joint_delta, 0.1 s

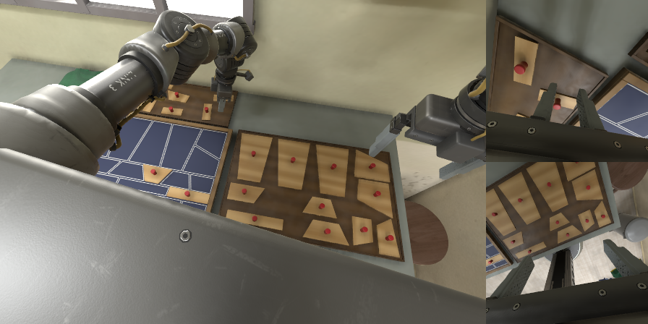R joints 132 32 -115 139 -62 22 -160, 370 -211 361, 0 1 -100, -8 -100 -1, 110. L joints 80 3 -129 31 -69 21 -124, 639 270 59, -8 19 -98, -93 -36 1, 33. Torso joints 827. Base. Camera 111 17 702, 44 14 -89, 30 -96 0

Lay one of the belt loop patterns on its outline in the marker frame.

R499501499500500500498500 L499498497497502499501500
